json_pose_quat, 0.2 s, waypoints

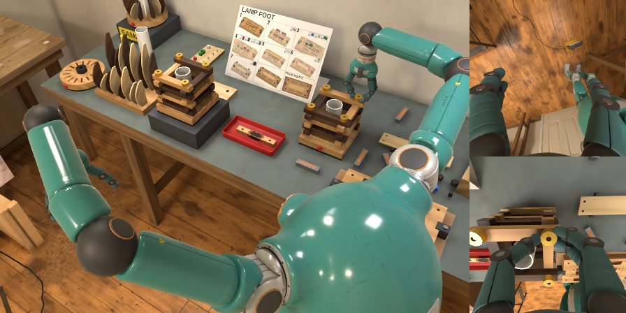R 450 -483 185, -1 0 -100, -90 -44 1, 18, tips 0 -19 145, 12 17 147, -12 17 147. L 401 457 358, 0 -1 -100, 0 -100 1, 126, tips 0 75 145, 12 -74 147, -12 -74 147. Base. Camera -316 449 1112, 60 -34 -73, -53 -84 -5
{"right": {"position": [0.450, -0.483, 0.185], "rotation": [0.001, 0.850, -0.527, -0.005], "gripper": 0.018, "thumb": [0.000, -0.019, 0.145], "index": [0.012, 0.017, 0.147], "middle": [-0.012, 0.017, 0.147]}, "left": {"position": [0.401, 0.457, 0.358], "rotation": [0.003, 1.000, 0.001, 0.002], "gripper": 0.126, "thumb": [0.000, 0.075, 0.145], "index": [0.012, -0.074, 0.147], "middle": [-0.012, -0.074, 0.147]}, "base": [0.000, 0.000, 0.000]}

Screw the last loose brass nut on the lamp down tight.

{"right": {"position": [0.450, -0.483, 0.184], "rotation": [0.001, 0.850, -0.526, -0.005], "gripper": 0.024, "thumb": [0.000, -0.022, 0.145], "index": [0.012, 0.020, 0.147], "middle": [-0.012, 0.020, 0.147]}}
